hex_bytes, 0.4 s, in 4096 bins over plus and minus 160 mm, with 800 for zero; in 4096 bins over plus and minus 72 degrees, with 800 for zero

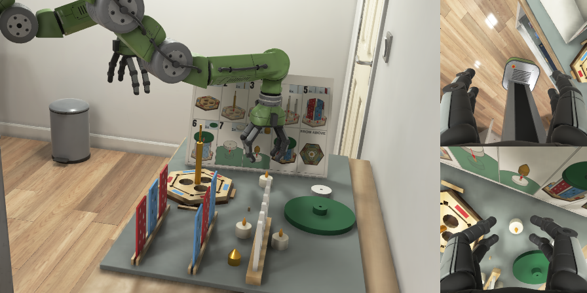R 158 560 1353, -1 100 0, 96 1 28, 57, tips 18 -37 146, 18 36 147, -18 37 146, -18 -37 147. L -249 436 1547, 0 100 0, 65 0 -76, 126, tips 18 74 147, 18 -74 147, -18 -74 147, -18 74 147. Base. Camera 657, 3 37 93, 100 -7 0

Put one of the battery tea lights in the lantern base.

79F83791C7FF8047A78C08008008008008008008008008008008008007FD8047FE800800800000800800800800800800800800800800800800800800800
